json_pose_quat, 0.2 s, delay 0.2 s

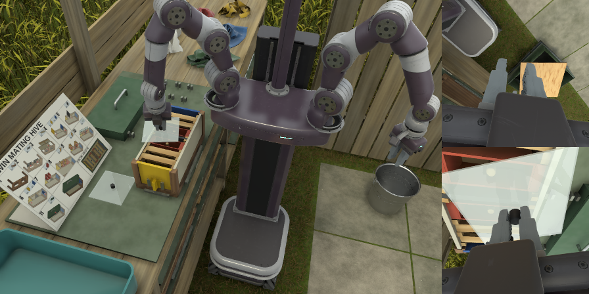R 155 -398 202, -24 -7 -97, 30 -95 -1, 15. L 138 437 269, -1 1 -100, 78 63 0, 24. Base. Camera 1061 58 1151, -67 -16 -73, -26 96 3
{"right": {"position": [0.155, -0.398, 0.202], "rotation": [0.014, 0.980, 0.154, -0.123], "gripper": 0.015}, "left": {"position": [0.138, 0.437, 0.269], "rotation": [0.005, -0.431, -0.902, -0.002], "gripper": 0.024}, "base": [0.000, 0.000, 0.000]}

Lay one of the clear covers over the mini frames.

{"right": {"position": [0.078, -0.367, 0.197], "rotation": [-0.008, 0.992, 0.013, -0.129], "gripper": 0.000}, "left": {"position": [0.137, 0.438, 0.270]}}
